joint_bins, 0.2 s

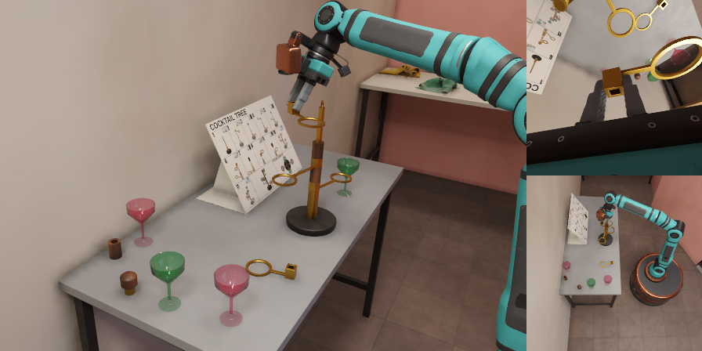R joints 0 3 81 26 89 -77, 708 96 384, 11 44 -89, -98 22 -1, 24. Camera -118 902 707, 69 -59 -42, -64 -77 4

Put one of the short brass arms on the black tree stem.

141 134 113 130 153 97 43
